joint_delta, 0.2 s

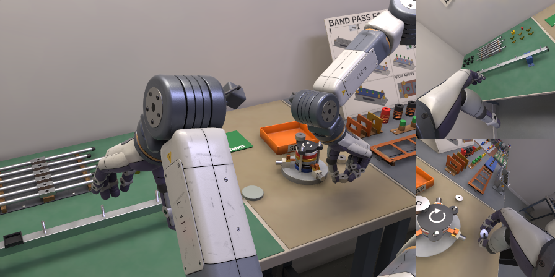R joints 107 9 -115 103 -64 100 21, 397 -72 51, 0 0 -100, -42 -91 0, 17, tips 15 30 124, 24 62 125, 6 62 125, -10 43 56, -22 42 51. L joints 22 78 18 116 80 -97 21, 438 446 241, 0 0 -100, -100 0 0, 96, tips 15 12 123, 21 -106 124, 4 -106 125, -13 -107 122, -28 -104 102. Torso joints 633. Base. Camera -7 771 665, 61 -62 -50, -72 -70 -1

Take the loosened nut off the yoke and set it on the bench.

R468498483481506472552485t500514496i499492498m500494498r500500500l500500500 L498498503500499498499500 B500500500
